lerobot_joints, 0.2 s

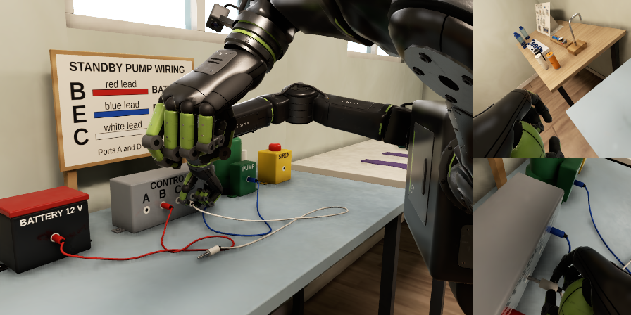R joints 102 23 -109 77 -96 95 -3, 587 -189 39, 43 11 -89, -41 -86 -31, 2, tips 17 34 106, 19 57 108, 6 45 65, -10 43 58, -22 42 52. L joints 145 58 -109 123 91 -108 112, 392 290 253, 11 -8 -99, -58 -82 0, 12, tips 17 -27 106, 18 -66 108, 7 -43 74, -10 -40 66, -21 -39 59. Torso joints 302. Base. Camera 231 699 352, 25 -95 -19, -97 -25 0
{"right_j1.pos": 101.7, "right_j2.pos": 22.9, "right_j3.pos": -109.1, "right_j4.pos": 76.8, "right_j5.pos": -96.4, "right_j6.pos": 94.8, "right_j7.pos": -3.3, "right_grip.pos": 2, "right_thumb_x.pos": 17.5, "right_thumb_y.pos": 33.7, "right_thumb_z.pos": 105.9, "right_index_x.pos": 18.7, "right_index_y.pos": 57.2, "right_index_z.pos": 107.7, "right_middle_x.pos": 6.4, "right_middle_y.pos": 44.8, "right_middle_z.pos": 64.5, "right_ring_x.pos": -10.2, "right_ring_y.pos": 42.6, "right_ring_z.pos": 57.8, "right_little_x.pos": -21.5, "right_little_y.pos": 41.6, "right_little_z.pos": 52.4, "left_j1.pos": 144.5, "left_j2.pos": 57.9, "left_j3.pos": -108.8, "left_j4.pos": 122.9, "left_j5.pos": 90.7, "left_j6.pos": -107.9, "left_j7.pos": 111.7, "left_grip.pos": 13, "left_thumb_x.pos": 16.8, "left_thumb_y.pos": -27.4, "left_thumb_z.pos": 106.4, "left_index_x.pos": 17.6, "left_index_y.pos": -65.9, "left_index_z.pos": 107.7, "left_middle_x.pos": 6.7, "left_middle_y.pos": -43.2, "left_middle_z.pos": 74.0, "left_ring_x.pos": -9.6, "left_ring_y.pos": -40.0, "left_ring_z.pos": 66.0, "left_little_x.pos": -21.3, "left_little_y.pos": -39.3, "left_little_z.pos": 59.1, "t1.pos": 302.3, "forward.pos": 0.0, "left.pos": 0.0, "turn_left.pos": 0.0}

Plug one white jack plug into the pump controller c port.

{"right_j1.pos": 101.3, "right_j2.pos": 22.4, "right_j3.pos": -109.1, "right_j4.pos": 74.6, "right_j5.pos": -96.7, "right_j6.pos": 94.4, "right_j7.pos": -4.9, "right_grip.pos": 0, "right_thumb_x.pos": 18.5, "right_thumb_y.pos": 41.7, "right_thumb_z.pos": 102.9, "right_index_x.pos": 19.7, "right_index_y.pos": 48.7, "right_index_z.pos": 103.7, "right_middle_x.pos": 6.3, "right_middle_y.pos": 44.5, "right_middle_z.pos": 63.2, "right_ring_x.pos": -9.8, "right_ring_y.pos": 42.8, "right_ring_z.pos": 56.4, "right_little_x.pos": -21.1, "right_little_y.pos": 41.7, "right_little_z.pos": 51.5, "left_j1.pos": 144.4, "left_j2.pos": 57.8, "left_j3.pos": -108.8, "left_j4.pos": 122.8, "left_j5.pos": 90.6, "left_j6.pos": -107.8, "left_j7.pos": 111.6, "left_grip.pos": 13, "left_thumb_x.pos": 16.9, "left_thumb_y.pos": -27.3, "left_thumb_z.pos": 106.4, "left_index_x.pos": 17.3, "left_index_y.pos": -66.5, "left_index_z.pos": 107.3, "left_middle_x.pos": 6.7, "left_middle_y.pos": -43.8, "left_middle_z.pos": 73.4, "left_ring_x.pos": -9.7, "left_ring_y.pos": -40.0, "left_ring_z.pos": 66.1, "left_little_x.pos": -20.7, "left_little_y.pos": -39.5, "left_little_z.pos": 58.8, "t1.pos": 302.3, "forward.pos": 0.0, "left.pos": 0.0, "turn_left.pos": 0.0}
